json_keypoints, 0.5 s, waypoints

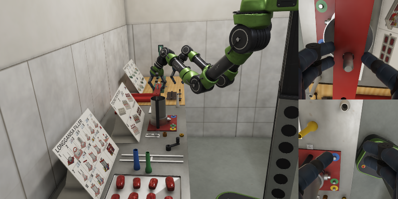R 599 -356 1030, -3 1 -100, -87 -50 2, 41, tips 0 -30 145, 12 28 146, -12 28 146. L 651 -87 1059, 0 0 -100, 94 34 0, 35, tips 0 26 145, 12 -25 146, -12 -25 147. Base. Camera -4 1304 1567, 43 -83 -36, -90 -44 -5
{"right": {"points": [602.3, -357.4, 1150.1, 624.9, -340.6, 1029.5, 572.3, -370.9, 1030.7], "thumb": [0.0, -29.6, 145.1], "index": [11.5, 28.1, 146.3], "middle": [-11.5, 28.4, 146.4]}, "left": {"points": [650.9, -86.6, 1179.4, 676.2, -77.7, 1059.3, 624.9, -96.3, 1059.5], "thumb": [0.0, 26.3, 145.3], "index": [11.5, -25.3, 146.4], "middle": [-11.5, -25.4, 146.5]}, "base": [0.0, 0.0, 0.000]}

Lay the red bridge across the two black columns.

{"right": {"points": [601.9, -356.9, 1150.2, 624.6, -340.2, 1029.7, 571.9, -370.5, 1030.9], "thumb": [0.0, -29.5, 145.1], "index": [11.5, 28.2, 146.2], "middle": [-11.5, 29.1, 146.6]}, "left": {"points": [650.1, -86.8, 1156.3, 669.5, -80.4, 1036.4, 632.3, -94.2, 1036.2], "thumb": [0.0, 10.0, 140.3], "index": [11.5, -13.4, 143.4], "middle": [-11.5, -11.9, 142.6]}, "base": [0.0, -0.1, 0.000]}
